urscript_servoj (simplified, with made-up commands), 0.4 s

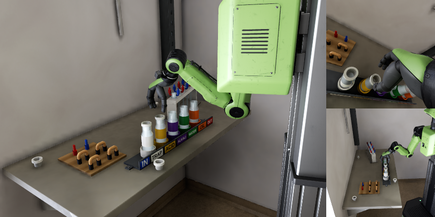R joints -1 24 139 -108 42, 402 -278 967, 0 0 -100, 81 -58 0, 52, tips 14 13 124, 24 80 125, 6 80 125, -10 40 66. Torso joints 755. Base. Camera 40 759 1344, 29 -90 -33, -95 -30 -4
servoj([-0.0119, 0.4169, 2.4187, -1.8935, 0.7410])
rq_move(116)
set_thumb([0.014, 0.013, 0.124])
set_index([0.024, 0.080, 0.125])
set_middle([0.006, 0.080, 0.125])
set_ring([-0.010, 0.040, 0.066])
set_torso([0.755])
set_base([0.000, 0.000, 0.0000])

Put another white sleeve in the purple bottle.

servoj([-0.0100, 0.4126, 2.4181, -1.8946, 0.7379])
set_thumb([0.015, 0.013, 0.124])
set_index([0.024, 0.081, 0.125])
set_ring([-0.010, 0.040, 0.065])
set_base([0.000, 0.000, 0.1241])
